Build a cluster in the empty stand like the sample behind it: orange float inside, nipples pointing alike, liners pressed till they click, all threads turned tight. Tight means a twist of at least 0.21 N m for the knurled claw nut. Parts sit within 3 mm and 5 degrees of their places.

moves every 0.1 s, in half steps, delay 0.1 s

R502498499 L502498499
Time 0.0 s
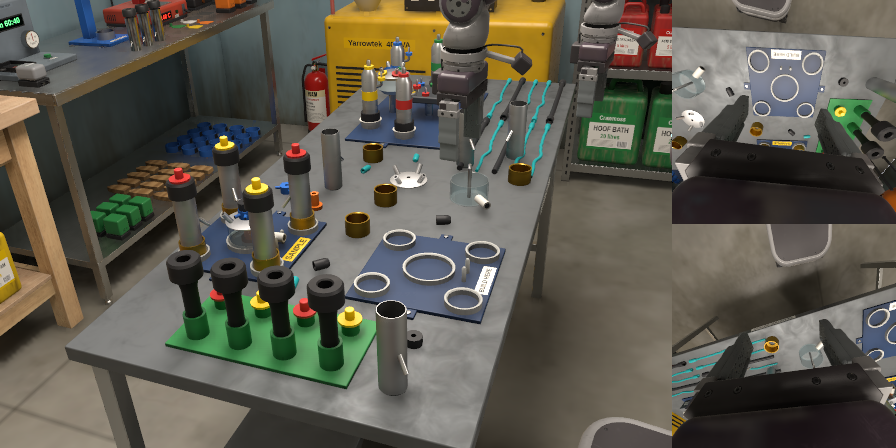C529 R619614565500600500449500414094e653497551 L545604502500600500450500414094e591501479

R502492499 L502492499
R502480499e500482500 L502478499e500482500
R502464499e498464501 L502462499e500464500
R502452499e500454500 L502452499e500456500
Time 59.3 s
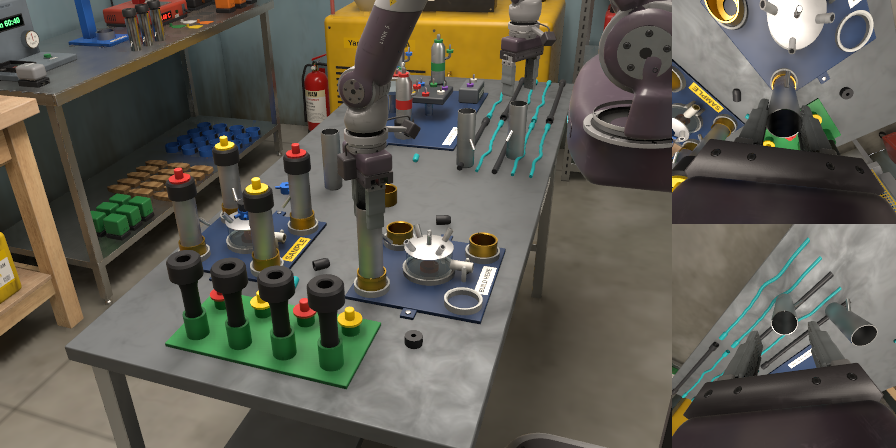C529 R602628635500600500417500444065e611512596 L506632494499600500537500407043e539517476

hold
R501516494 L502508498
R502534491 L502520498
R503538493 L502524498
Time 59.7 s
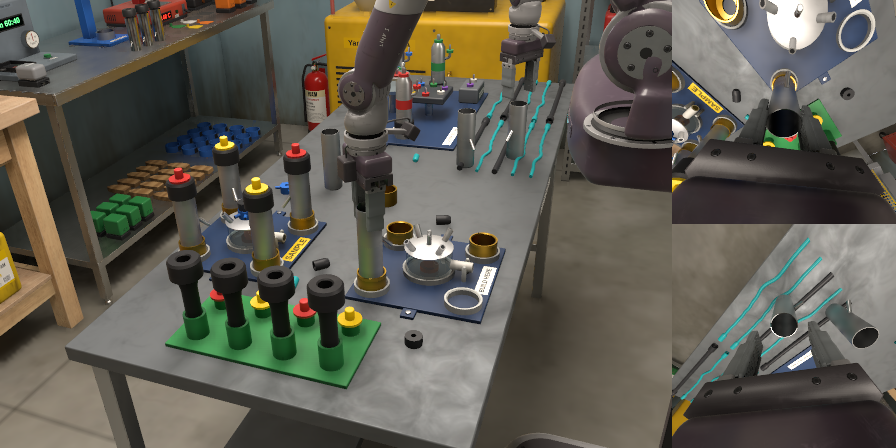C529 R602631634500600500417500444065e611515597 L506635494499600500537500407043e538518476

R502532498 L502520498500500500515
R502530498 L503512495
R502528498
R501526496 L502500498
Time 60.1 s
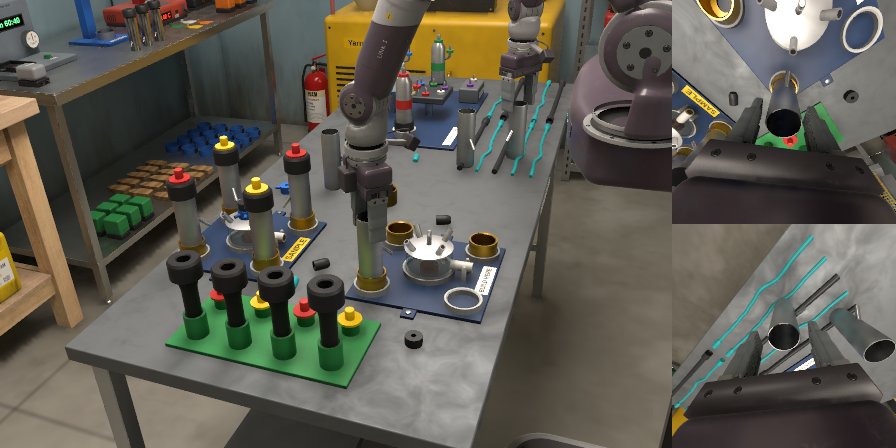C529 R602639634500600500417500444065e611520600 L506638494500600500537500407058e538521477

R501522496500500500472
R500514498
hold
R502504498
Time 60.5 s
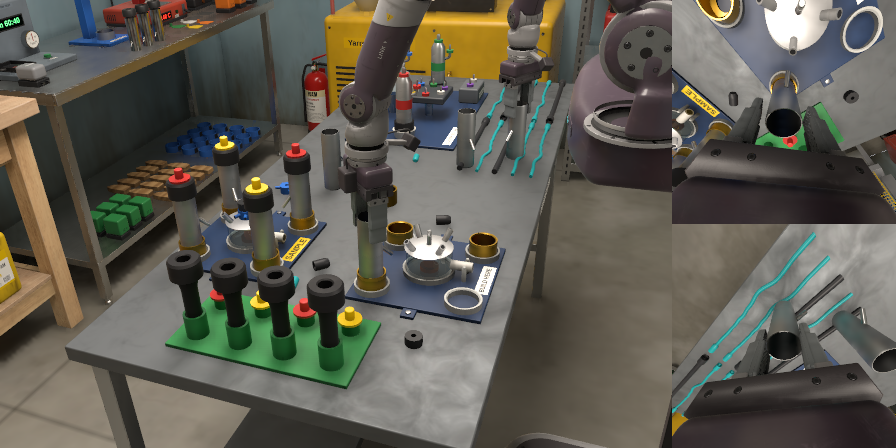C529 R602642634500600500417500444043e610523601 L506638494499600500537500407058e537521477

hold
R502504498500500500494
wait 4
L502498500
hold
hold
hold
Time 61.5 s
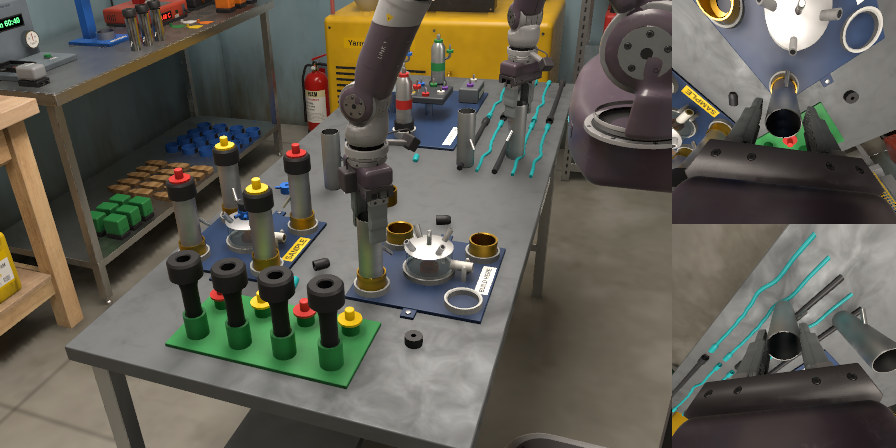C529 R602642634500600500417500444043e610523601 L506638494500600500537500407058e538521477

R502480498 L502474500
R501456494 L501448496
R492430475500502500500 L501428475500504500500
R486422448500506500500 L503422448502510500503
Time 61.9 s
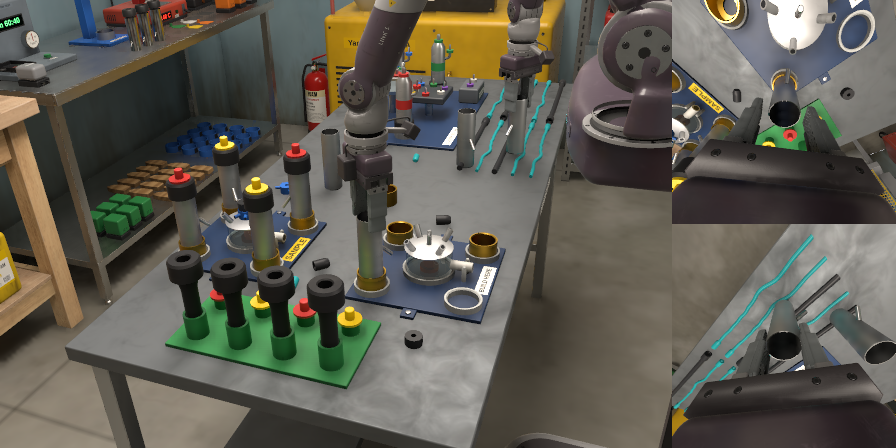C529 R602634633500600500417500444043e610516597 L506629493499600500536500407058e540514474

R476442421500508500500 L504442419502516498500
R468472403500510500500 L503468397500520498504
R464488397500512500500 L502482391498522498500
R464492397498512500500 L502484391498522500500
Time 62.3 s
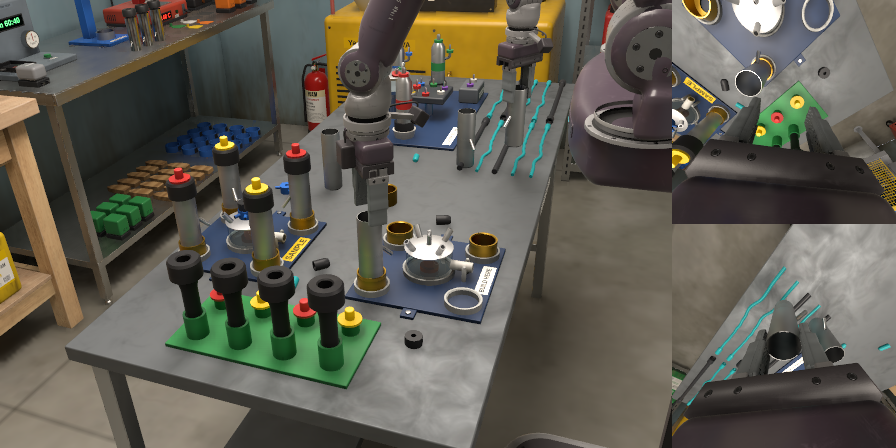C529 R595626614500600501413501451043e606505586 L506620474500600501523501403063e543505462

R464492395498512500500 L505486388498522500500
R466490395498512500500 L507486388498522498504
R465490393498512500500 L505484386498522498500
R466490395498512500500 L503484387498522500500
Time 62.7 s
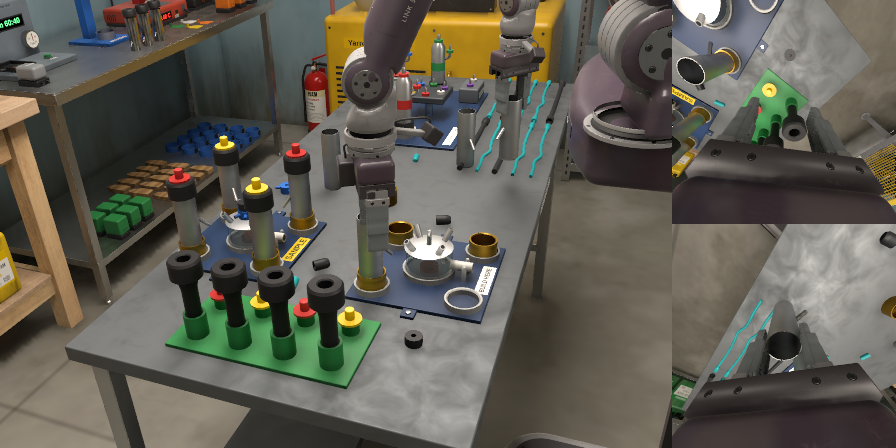C529 R587625593500600500409500459043e598500575 L507617451500600501507501400067e545501449

R466490395498512500500 L503486387498524500500
R466492395498512500500 L505486388498524498504
R464492397500512502500 L506486390498522498500
R466490397500510502500 L505484388498522500500
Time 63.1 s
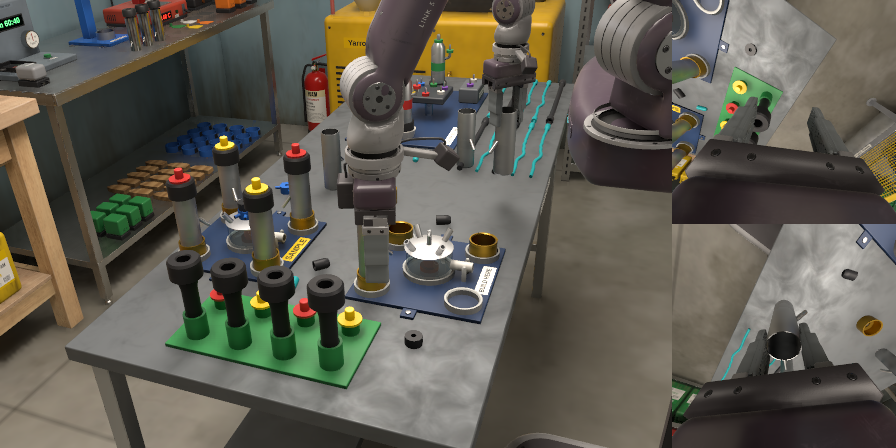C529 R579623571500600501406500467043e591497561 L507614427500600501490501401071e546500436

R468490396498510500500 L505484388498522500500
R466490397498512500500e474492424 L507488396498520498503
R464492397498512500500e480494421 L505502423498516498500
R466490397498512500500e486496421 L504514454498510500500
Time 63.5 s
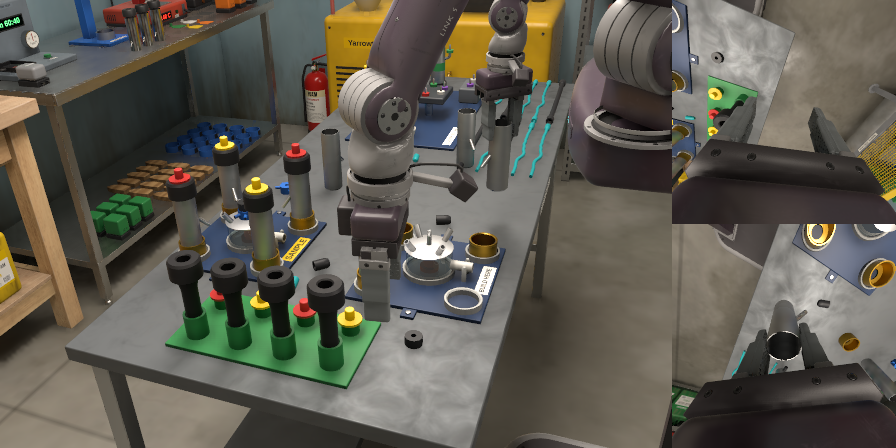C529 R571622549500600501403500475043e585496545 L508612407501600501476501403074e547501426

R466490397498512500500e491496424 L501510477
R465490399498512500500e494498428 L503502493498502500500
R465490399498512500500e497502431
R470492404498510500500e496504439
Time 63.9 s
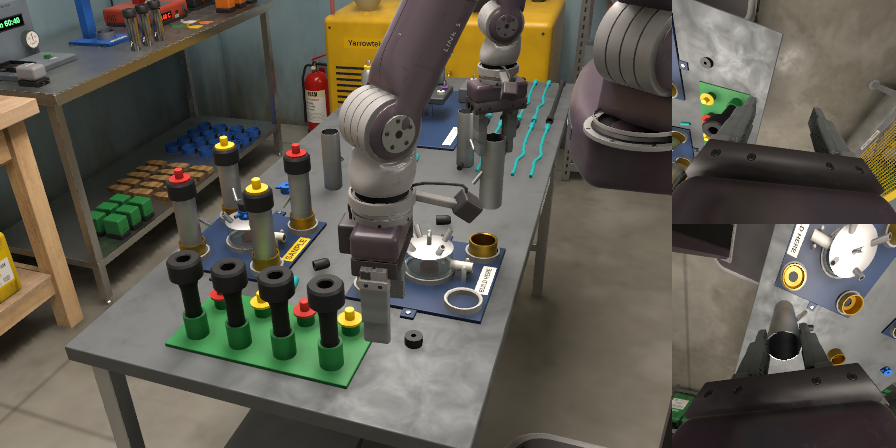C529 R563620528501600501401501483043e583495529 L508614404500600500473500404074e547502424

R478504429498508502500e491510453 L502498502
R486516458498506502500
R494512481
hold
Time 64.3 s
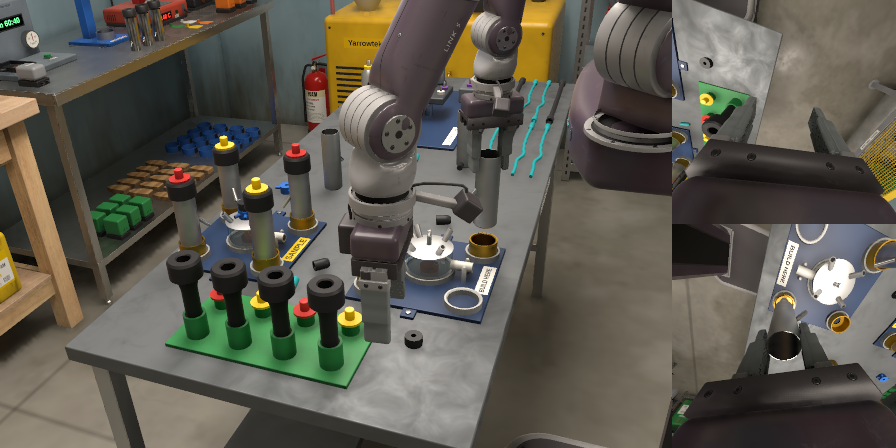C529 R559623517500600500401500488043e581498522 L508614404500600500473500404074e547502424

hold
hold
hold
hold
R503498503 L502498502
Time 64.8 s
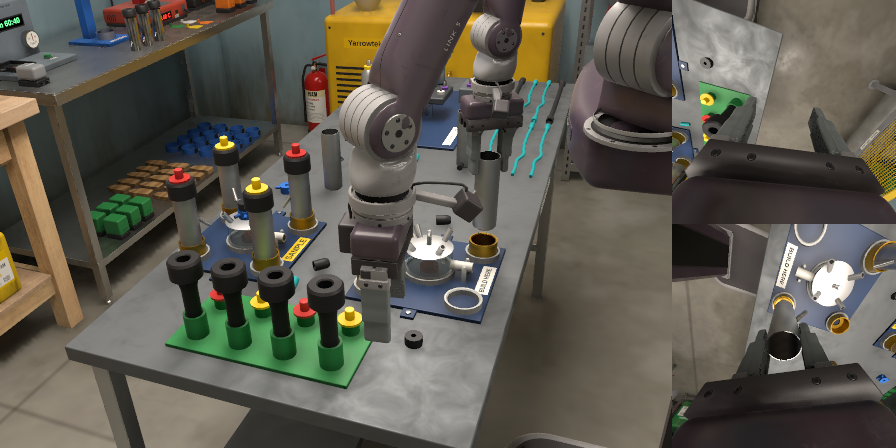C529 R559623517500600500401500488043e580498522 L508614404500600500473500404074e547502424

L503498503
R503498503
hold
R502498502
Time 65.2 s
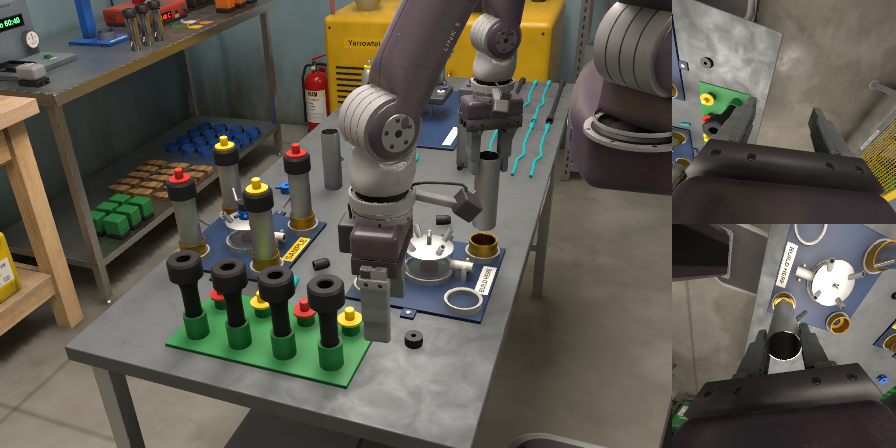C529 R559623517500600500401500488043e580498522 L508614404500600500473500404074e547502424

hold
R502504502500496500500
R503514503500488500500
R503524503500484500500
R503530503500486500500
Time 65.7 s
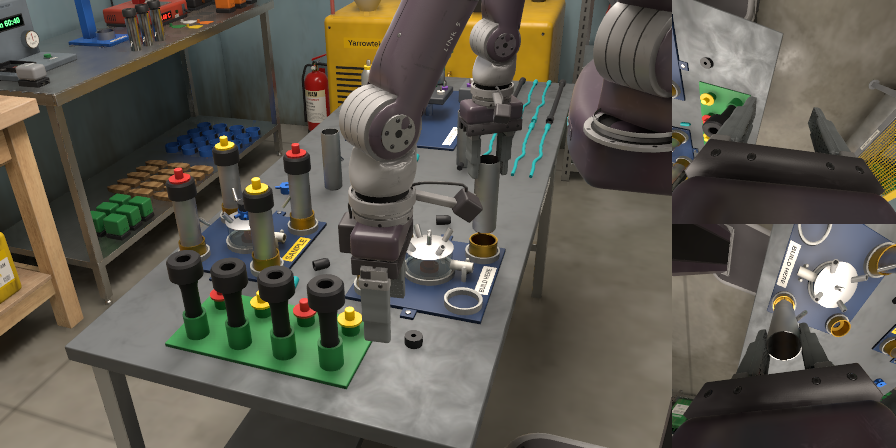C529 R559626517500600500402500481043e578501522 L508614404500600500473500404074e547502424

R503530503500490500500
R502526502
R502518502
R502508502
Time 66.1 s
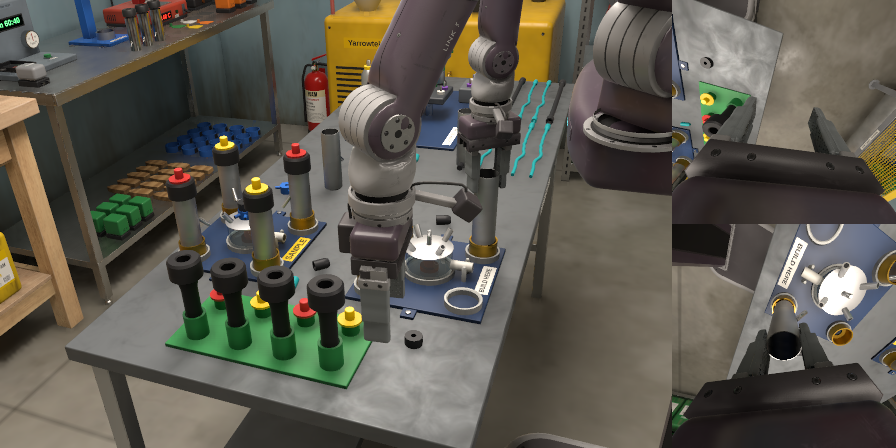C529 R559632518500600500403500476043e574506521 L508614404500600500473500404074e547502424

hold
hold
R502508500
R502520500
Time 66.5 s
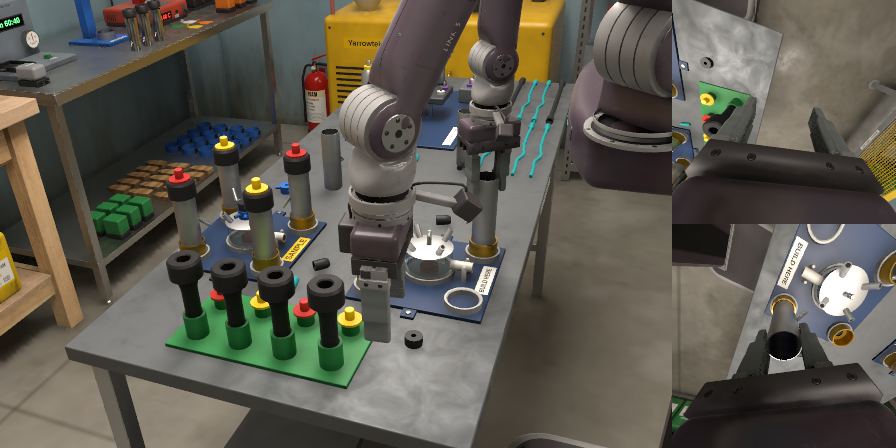C529 R559634518500600500403500476043e573507521 L508614404500600500473500404074e547502424

R502522502
R502518502500498500516
R502512502
hold
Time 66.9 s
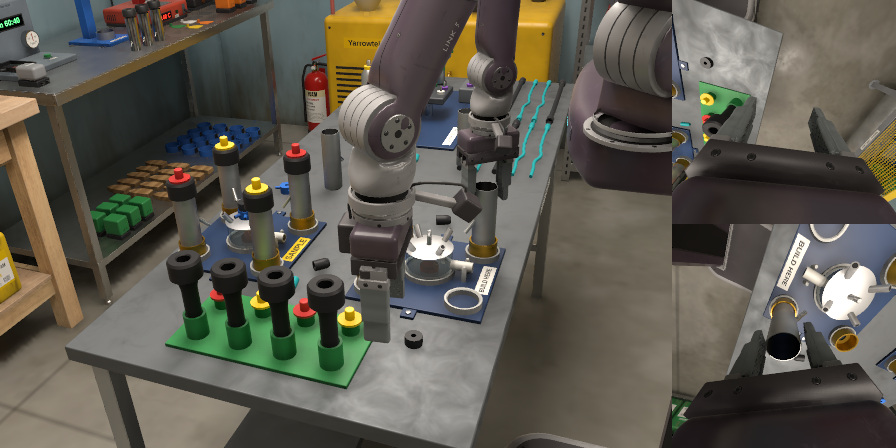C529 R559638518500600500403500476059e571511520 L508614404500600500473500404074e547502424

R504500501
hold
hold
hold
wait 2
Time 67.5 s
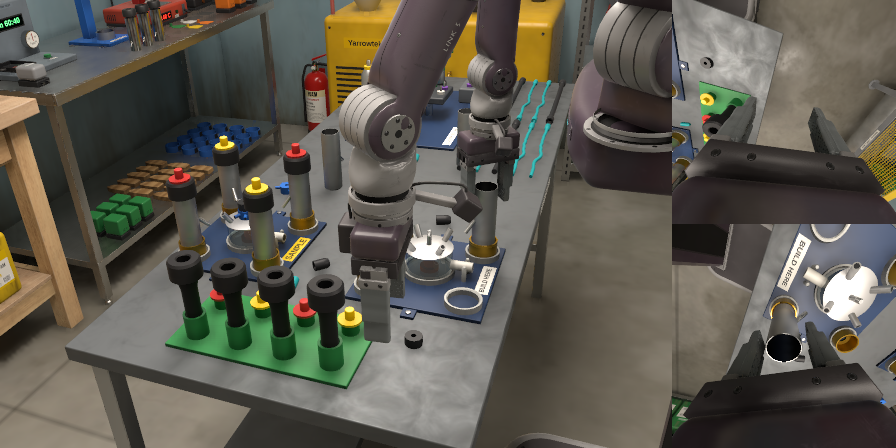C529 R559638518500600500403500476059e571511520 L508614404500600500473500404074e547502424

R502474502
R501450504e533458511 Le500498500
R490438521500496500500
R479444542500492500503
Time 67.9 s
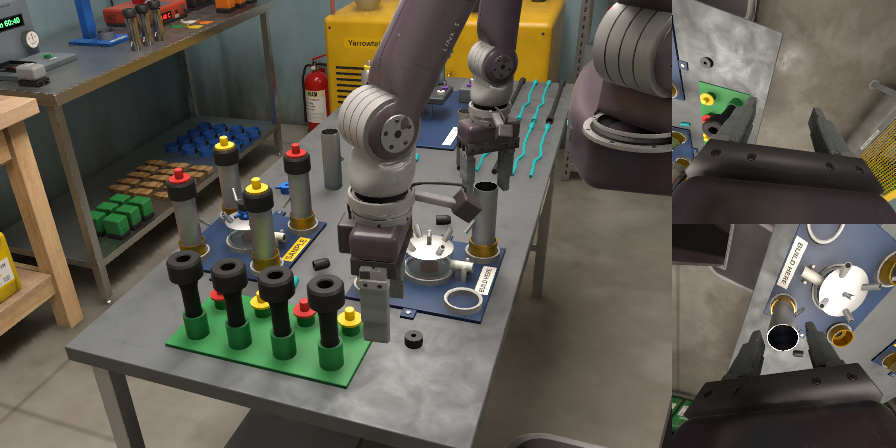C529 R558630519500600500403500475059e576504523 L508614404500600500473500404074e547502424

R459476565500488500500
R447512582500484500504
R440532589500482500500
R441536591500482500500
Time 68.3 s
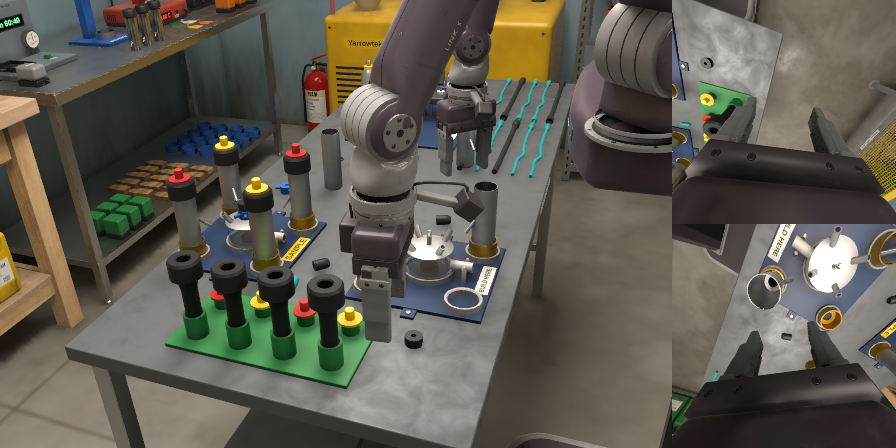C529 R548630535500600499407500464064e572506535 L508614404500600500473500404074e547502424

R443534591502484500500
R447534590502484502504
R444534589502482502500
R444534589502482502500
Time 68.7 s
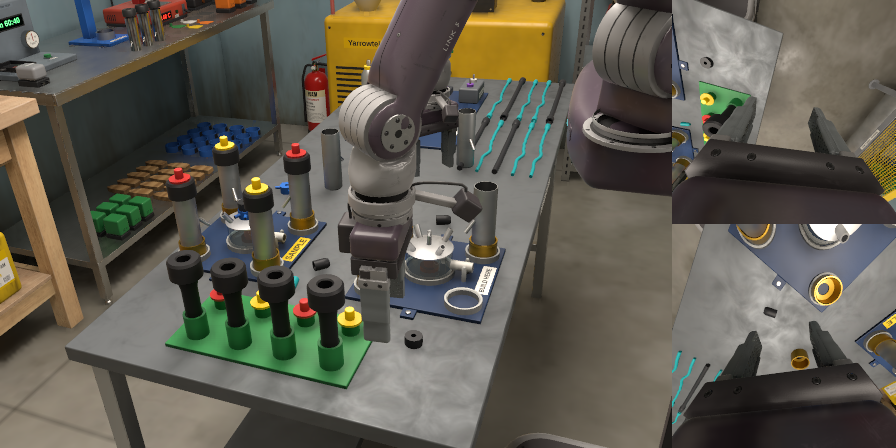C529 R536638553501600499412500453068e565516548 L508614404500600500473500404074e547502424

R442534589500482502500
R443534591500482502504
R445534591502482502500
R448534586502484502500
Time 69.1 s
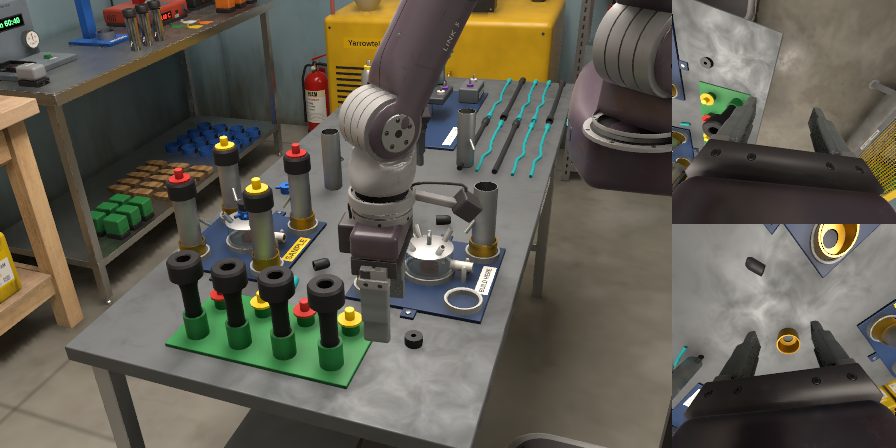C529 R524645572501600499419500442072e560529559 L508614404500600500473500404074e547502424

R463536562502488502500
R479534535503492503500
R491522516
R499506506500500502500
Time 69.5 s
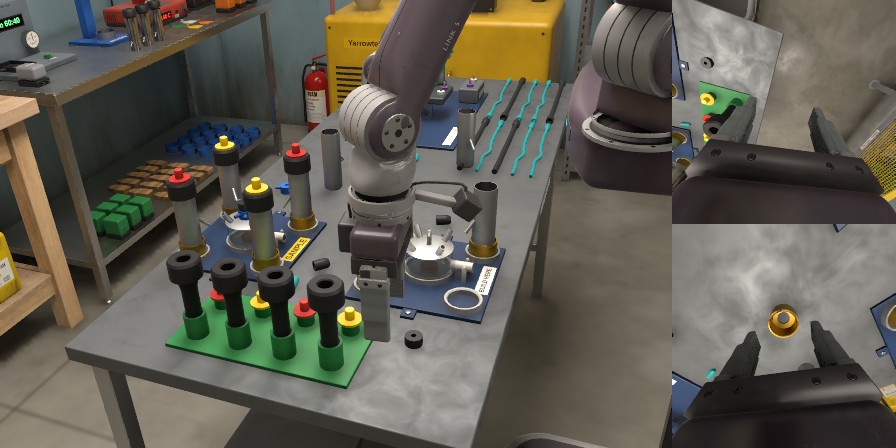C529 R518652581500600500423500437072e558539564 L508614404500600500473500404074e547502424

R502500502
hold
R502502502
R502516502
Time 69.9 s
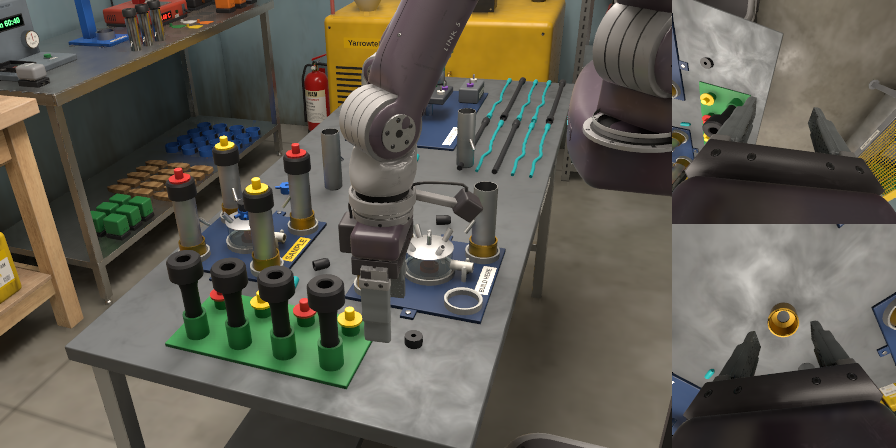C529 R518652581500600500422500437072e558539564 L508614404500600500473500404074e547502424

R502530502
R502536500
R504536499
R502532502
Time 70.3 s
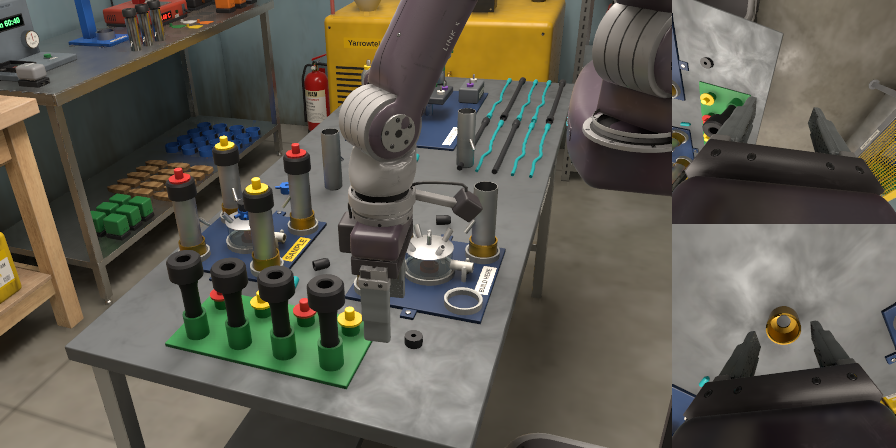C529 R518660581500600500422500437072e557546564 L508614404500600500473500404074e547502424

R502526502
R502522502
R502518500500498500475
R502512500
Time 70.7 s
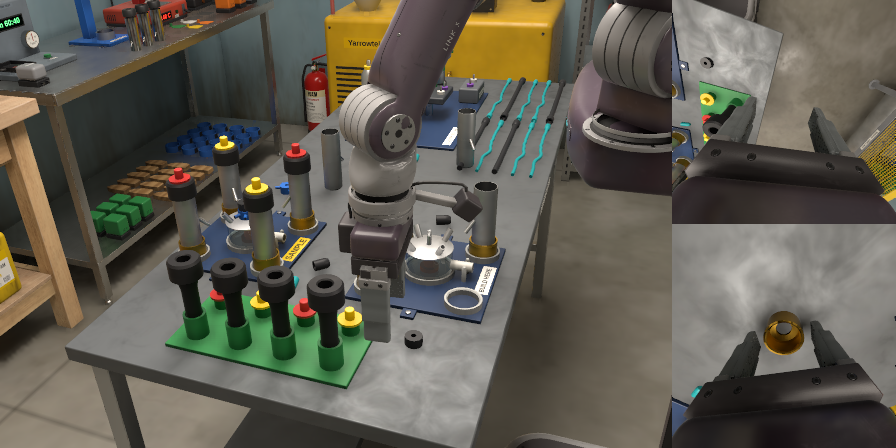C529 R518665581500600500423500437061e556551564 L508614404500600500473500404074e547502424

hold
hold
hold
R502504502500502502494
hold
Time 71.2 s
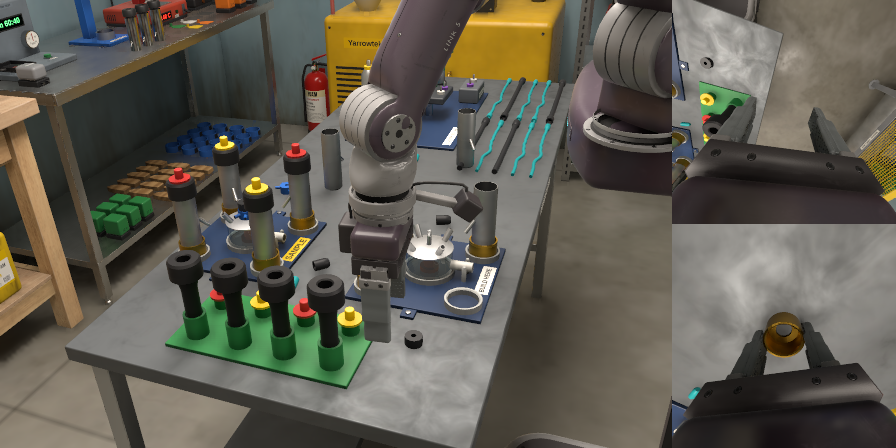C529 R518665581500600500423500436052e556552564 L508614404500600500473500404074e547502424

R504504499500500500500
hold
hold
R504480499
R505456497
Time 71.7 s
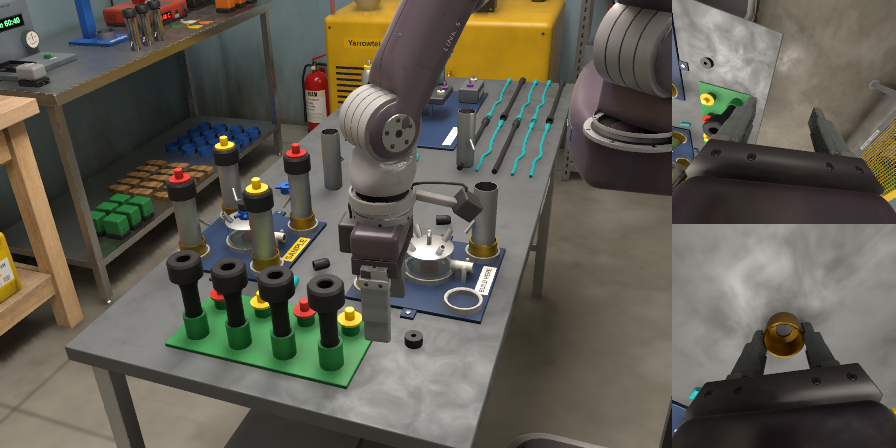C529 R518664581500600500423500437052e556550564 L508614404500600500473500404074e547502424

R506428482
R515418458
R523432429
R527458410
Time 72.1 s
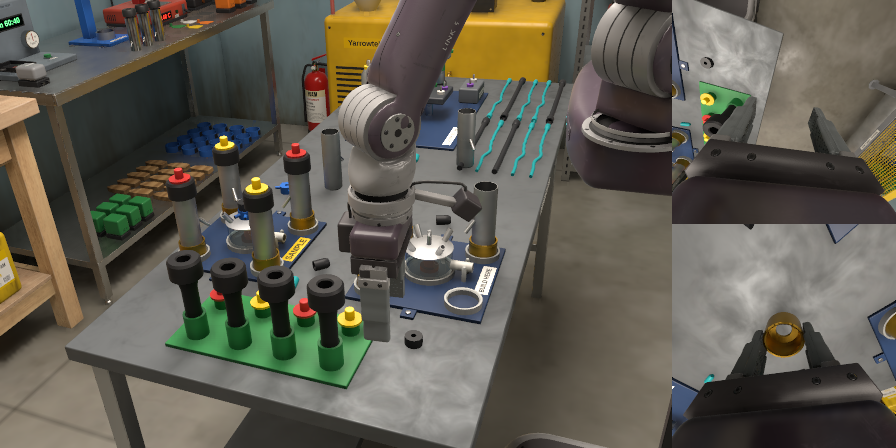C529 R520650573500600500423500437052e558534559 L508614404500600500473500404074e547502424

R529472401
R528474399
R530476399
R532476398
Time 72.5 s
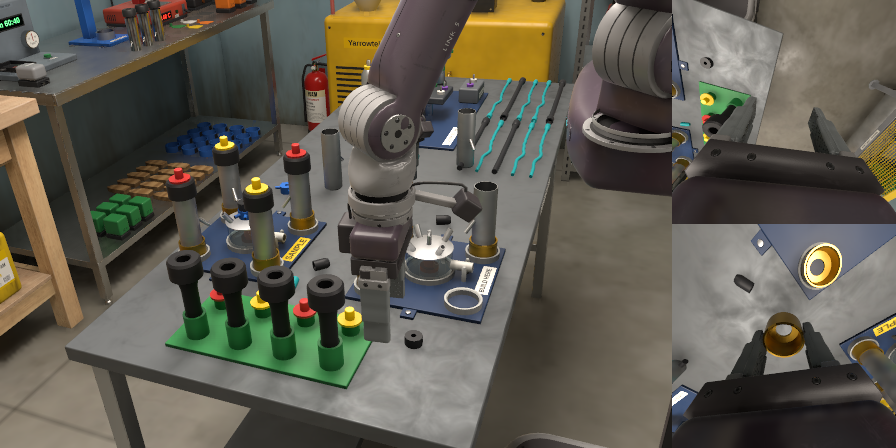C529 R526645551500600501423500437052e559525545 L508614404500600500473500404074e547502424

R532474398
R531474401
R530476399
R528478399
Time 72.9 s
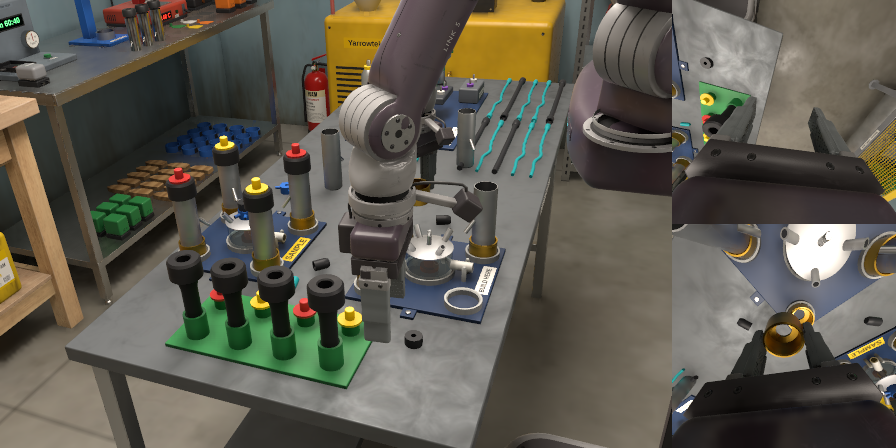C529 R531640530500600501423500437052e562519531 L508614404500600500473500404074e547502424

R530484399
R532490398
R532494396
R530496397
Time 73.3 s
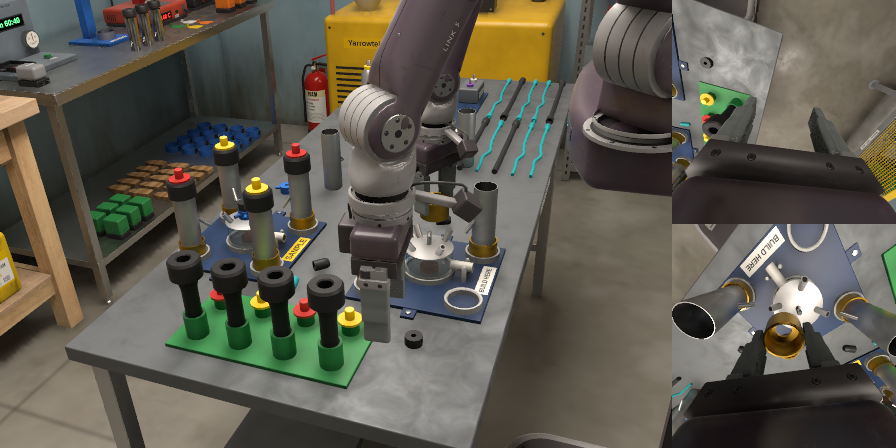C529 R537638508500600501423501437052e566516516 L508614404500600500473500404074e547502424

R530500397
R530508399
R527530410
R523548423
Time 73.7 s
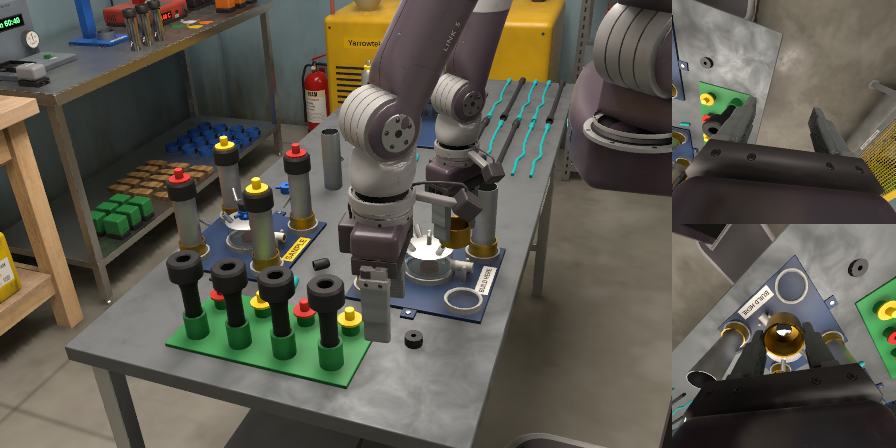C529 R543641487500600501423501437052e569520502 L508614404500600500473500404074e547502424

R515552449
R509542475
R505524493
R504506499
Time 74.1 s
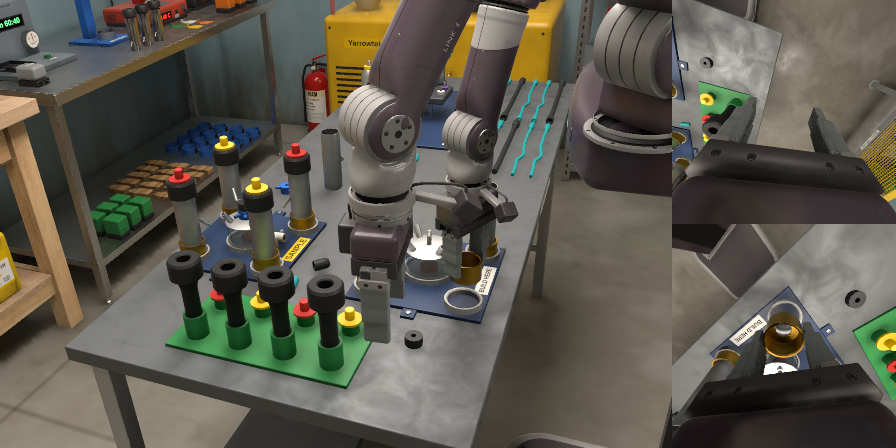C529 R544650480500600500423500437052e569529496 L508614404500600500473500404074e547502424

hold
hold
R502500500
R500520500
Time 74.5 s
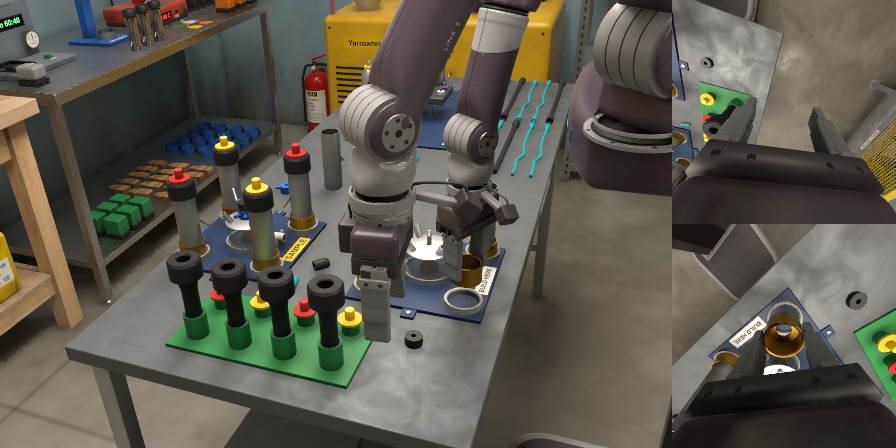C529 R544651480500600500423500437052e569529496 L508614404500600500473500404074e547502424

R498540500
R498544502
R500538502
R502530502
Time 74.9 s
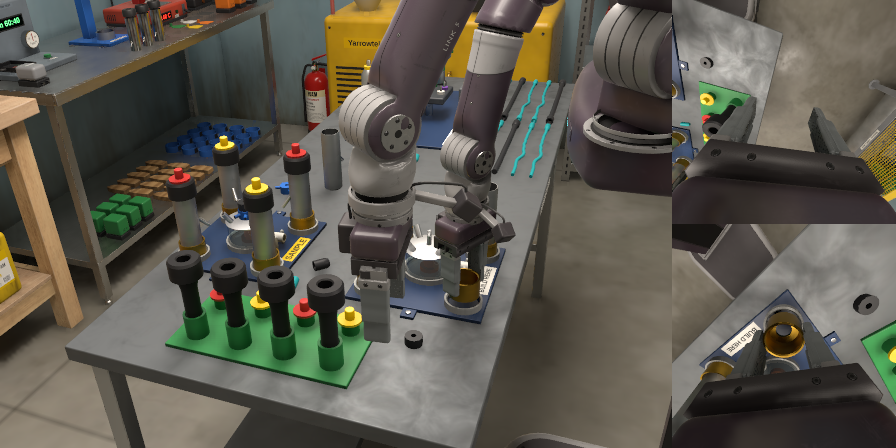C529 R544660480501600500423501437052e567537495 L508614404500600500473500404074e547502424

R502524502
R502514500
hold
hold
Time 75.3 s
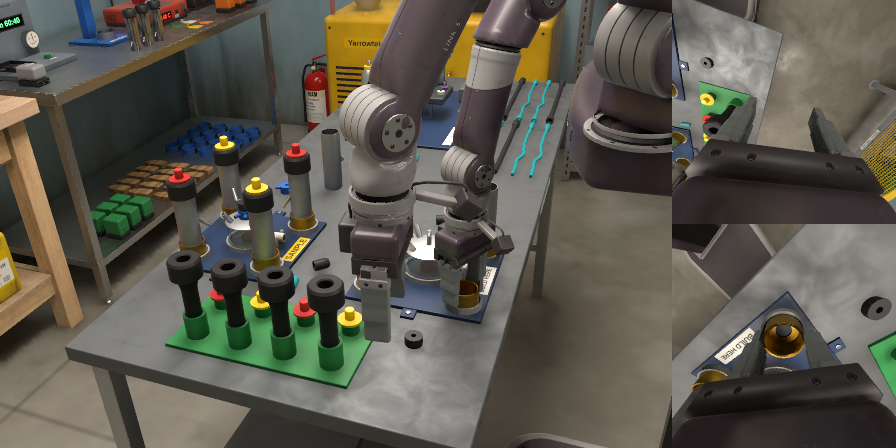C529 R544663480500600500423500437052e566541495 L508614404500600500473500404074e547502424

R502498502
hold
hold
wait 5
R502498502500500500513
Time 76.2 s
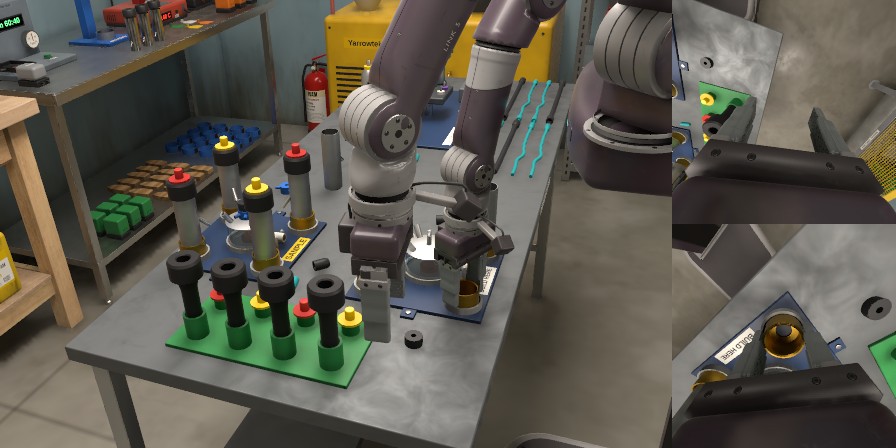C529 R544663480500600500423500437052e566540495 L508614404500600500473500404074e547502424

hold
hold
hold
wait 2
R502474502
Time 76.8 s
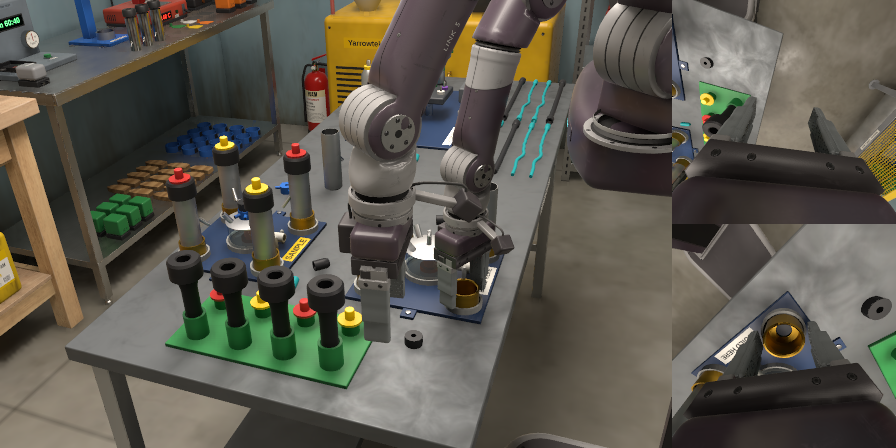C529 R544663480500600500423500437065e566540495 L508614404500600500473500404074e547502424

R505446505
R509422521500502500500
R511408539500504500500
R511406559500508500500
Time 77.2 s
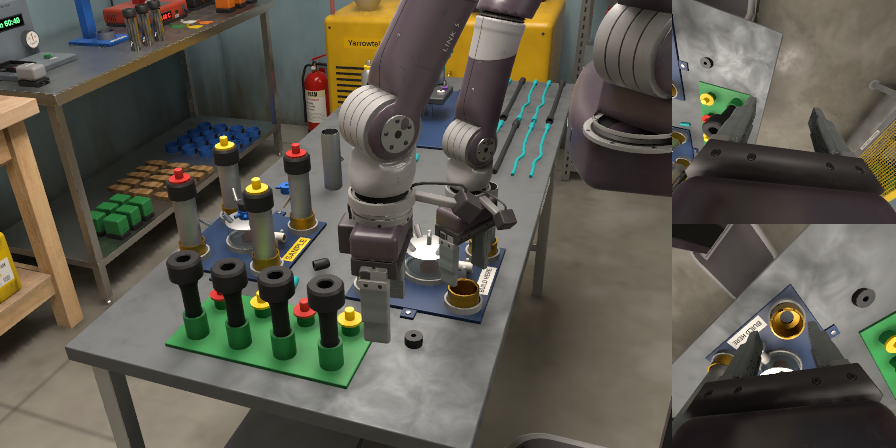C529 R545648484500600499422499438065e569526499 L508614404500600500473501404074e547502424

R515414575502510500500
R518422586502510500500
R519434592502510500500
R519450600502512500500
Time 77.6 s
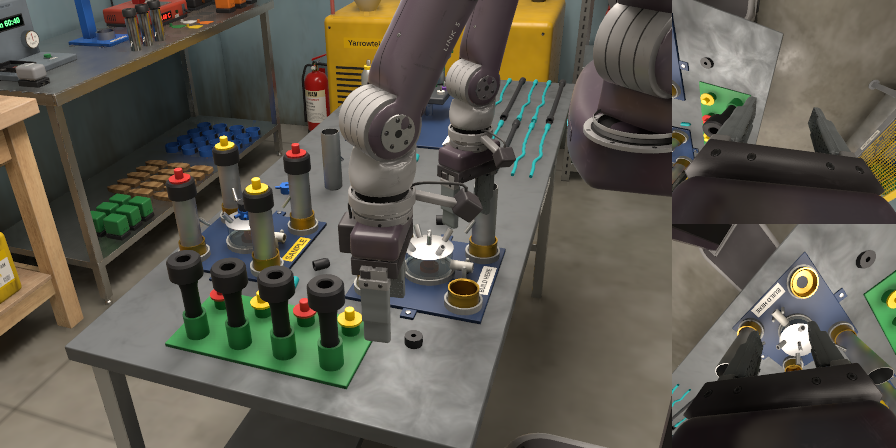C529 R548632501499600499418499443065e573509512 L508614404500600500473500404074e547502424

R521464608502514498500
R521480612502514498500
R522492614502514500500
R522496614502514500500
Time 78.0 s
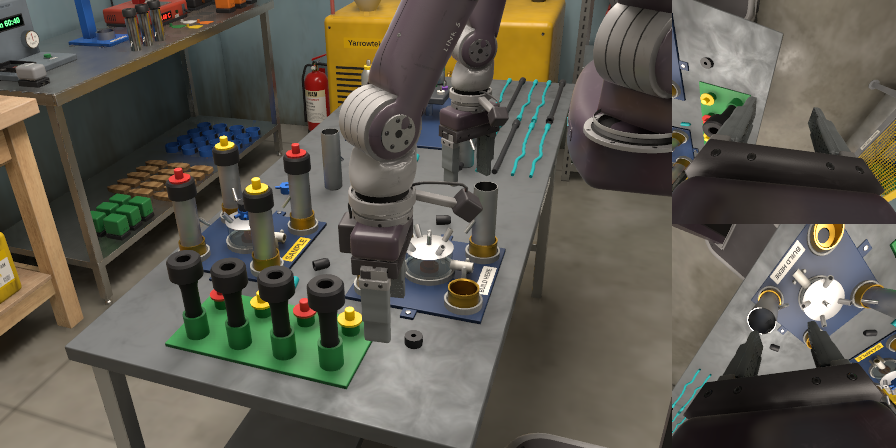C529 R552627524500600499412499452065e576503528 L508614404500600500473500404074e547502424

R522498614502514500500
R520498616502514500500
R522498616502514500500
R522496616502514500500
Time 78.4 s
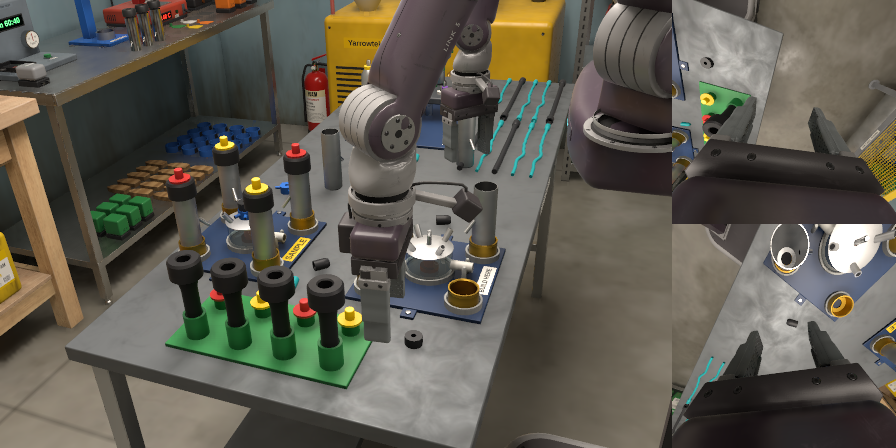C529 R556626548500600499408499461065e578502544 L508614404500600500473500404074e547502424

R522496616504514499500
R522498616504514499500
R522498616502514500500
R520496616502514502500
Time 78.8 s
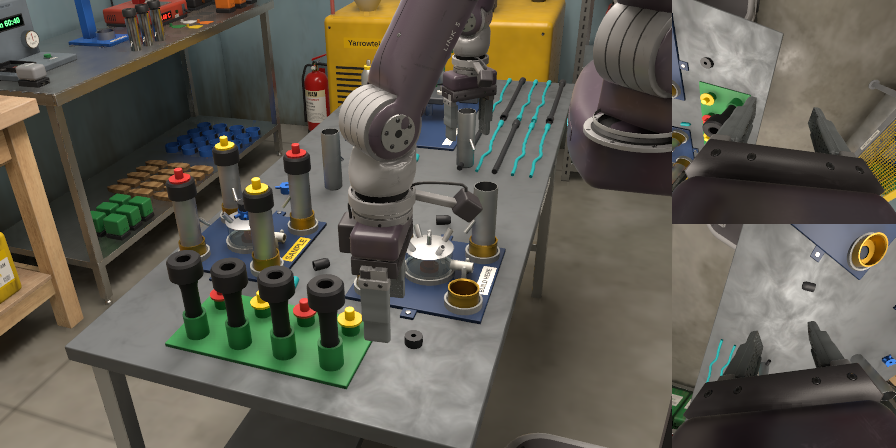C529 R560626572500600499404499471065e582502560 L508614404500600500473500404074e546502424

R522496616502514500500
R522496616502514500500
R522496616504514499500
R522496616504512499500
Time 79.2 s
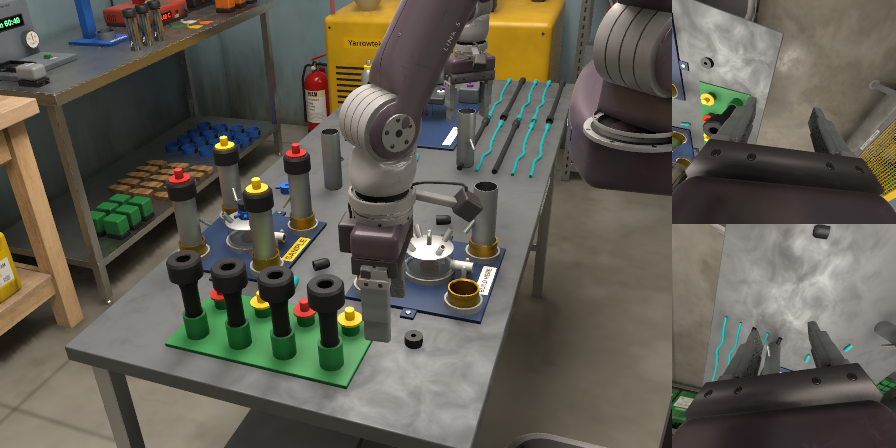C529 R565625596500600499402499480065e587505574 L508614404500600500473500404074e547502424

R522498616502514500500
R522498614502514500500
R521498608502512500500
R517508582502510500500
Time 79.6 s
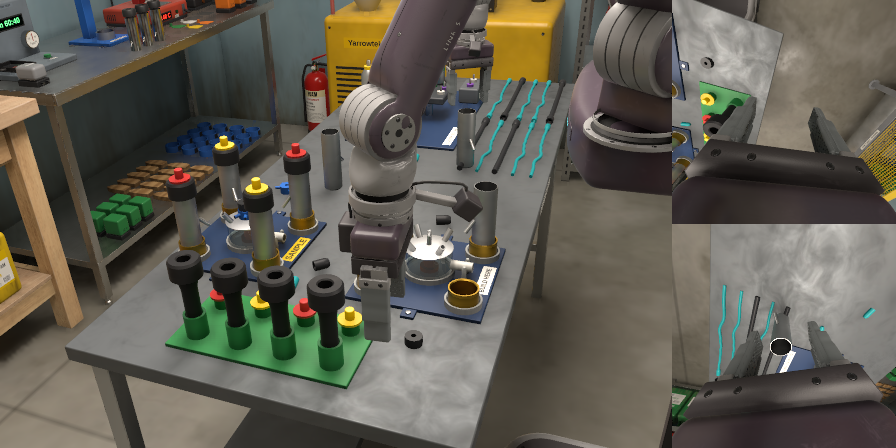C529 R569625620500600499401500489065e592511586 L508614404500600500473500404074e547502424

R510518553
R506514525
R504504507502502500500
hold
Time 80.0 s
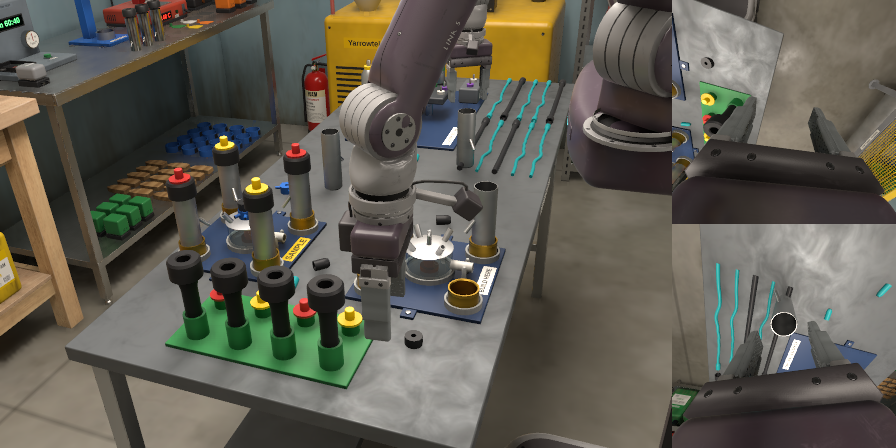C529 R570628627500600499400500492065e592515590 L508614404500600500473500404074e547502424

hold
hold
hold
R500518498
R499534496
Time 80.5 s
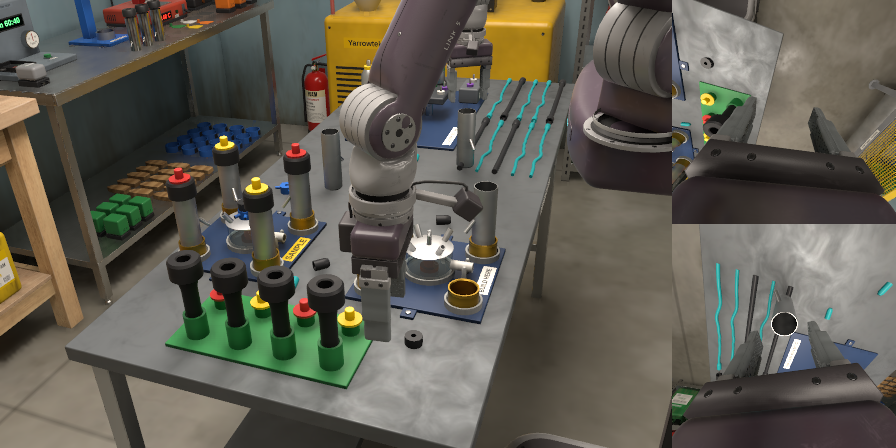C529 R570628627500600500400500493065e592516590 L508614404500600500473500404074e547502424

R501538496
R502532500
R502530500
R502530500
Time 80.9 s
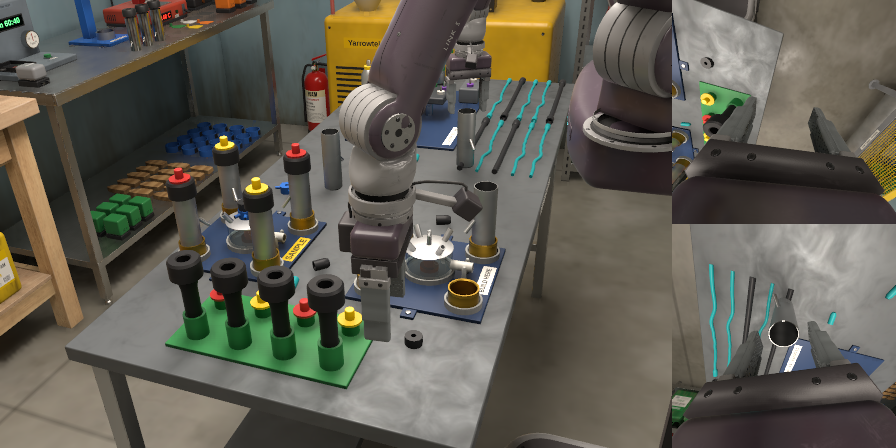C529 R570636626500600500400500493065e591522592 L508614404500600500473500404074e547502424

R500526500
R502522498502500502473
R502514498
R502506500500500500500
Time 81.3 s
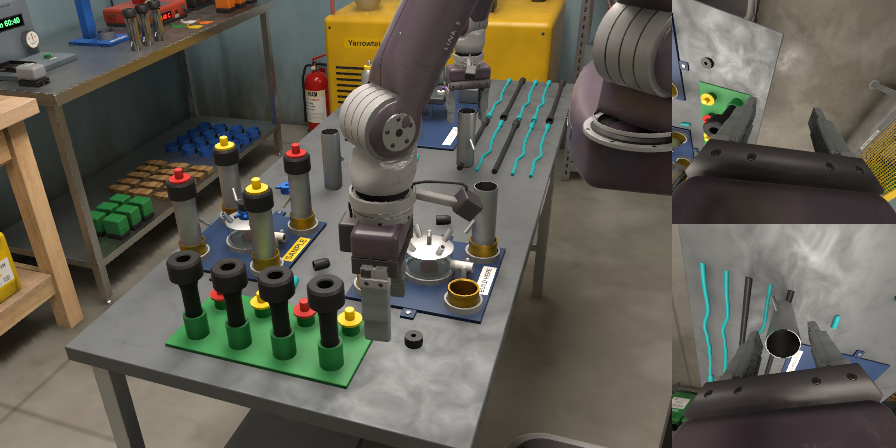C529 R570642626500600500400500493047e590525593 L508614404500600500473500404074e547502424

hold
hold
R502500500500500500493
R502500500500500500504
hold
